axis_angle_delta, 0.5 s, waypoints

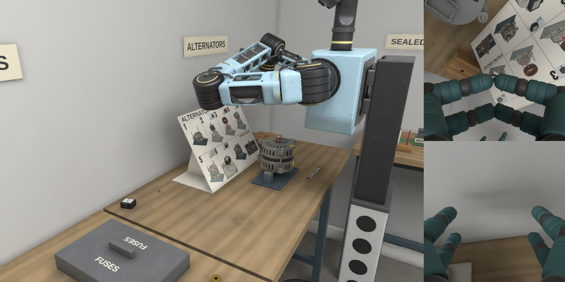R 585 -302 330, 78 -9 -61, -12 -99 0, 87, tips 19 -52 131, 19 52 131, -19 52 131, -19 -52 131. L 340 -39 307, 32 -28 -91, 74 67 5, 0, tips 19 7 109, 19 -9 109, -19 -6 107, -19 6 107. Base. Camera -151 1065 565, 50 -79 -34, -85 -53 0

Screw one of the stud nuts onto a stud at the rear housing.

right position: 0.0 0.1 0.0; rotation: -0.50 -0.26 0.82 0.1; gripper: 8.7; thumb: 0.0 0.0 0.0; index: 0.0 0.1 0.0; middle: 0.0 0.0 0.0; ring: 0.0 -0.1 0.0
left position: -0.8 -1.5 -12.6; rotation: 0.54 0.73 0.41 21.4; gripper: 0.0; thumb: 0.0 -0.4 -0.3; index: 0.0 0.7 -0.5; middle: 0.0 0.4 -0.2; ring: 0.0 -0.4 -0.2
base: 0.0 0.0 0.0
